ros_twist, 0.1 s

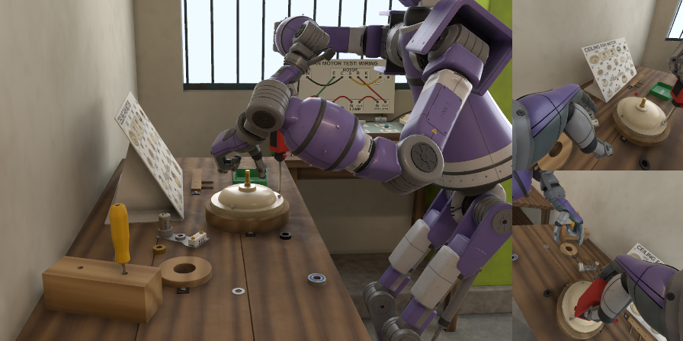R 418 51 246, -4 7 -100, 93 38 -1, 36, tips 16 14 124, 25 63 126, 7 67 125, -10 43 55. L 518 255 188, -24 -44 -87, -87 48 0, 47, tips 16 -4 124, 15 -89 126, 6 -43 74, -10 -40 66. Base. Camera 574 1307 509, -8 -95 -29, -100 8 1

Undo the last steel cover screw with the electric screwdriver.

right_twist: {linear: {x: 0.000, y: 0.000, z: 0.000}, angular: {x: 0.00, y: 0.00, z: 0.00}}
right_gripper: {position: 0.021}
right_thumb: {thumb_x: 0.000, thumb_y: 0.000, thumb_z: 0.000}
right_index: {index_x: 0.000, index_y: 0.000, index_z: 0.000}
right_middle: {middle_x: 0.000, middle_y: 0.000, middle_z: 0.000}
right_ring: {ring_x: 0.000, ring_y: 0.000, ring_z: 0.000}
left_twist: {linear: {x: 0.000, y: 0.000, z: 0.000}, angular: {x: 0.00, y: 0.00, z: 0.00}}
left_gripper: {position: 0.047}
left_thumb: {thumb_x: 0.000, thumb_y: 0.000, thumb_z: 0.000}
left_index: {index_x: 0.000, index_y: 0.000, index_z: 0.000}
left_middle: {middle_x: 0.000, middle_y: 0.000, middle_z: 0.000}
left_ring: {ring_x: 0.000, ring_y: 0.000, ring_z: 0.000}
cmd_vel: {linear: {x: 0.000, y: 0.000}, angular: {z: 0.00}}
